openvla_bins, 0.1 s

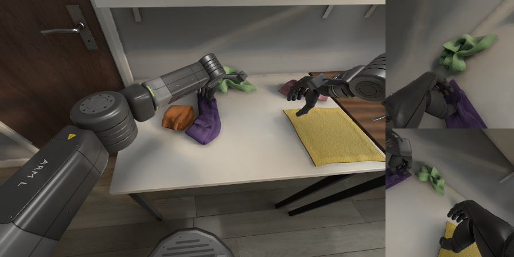R 341 -78 515, -2 55 84, -2 -84 55, 52, tips 15 13 124, 21 80 125, 4 80 125, -13 81 122, -28 83 109. L 69 -130 669, -2 61 79, -6 79 -61, 25, tips 15 -27 125, 21 -67 126, 4 -67 125, -13 -67 122, -28 -69 109. Base. Head -5 42. Camera 467, 1 -61 -79

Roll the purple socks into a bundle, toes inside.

128 128 128 128 128 128 138 128 128 128 128 128 128 128 128 128 128 128 128 128 128 128 128 128 128 128 128 128 38 128 128 128 128 128 128 128 128 128 128 128 128 128 128 128 128 128 128 128 128
